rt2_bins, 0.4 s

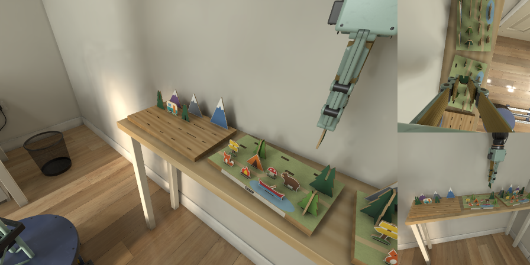R 1041 204 983, -1 0 -100, -47 -88 0, 29. Camera 844 -232 1184, -18 82 -54, 98 21 0

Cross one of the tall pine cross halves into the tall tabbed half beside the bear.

0 150 115 107 128 129 103 254
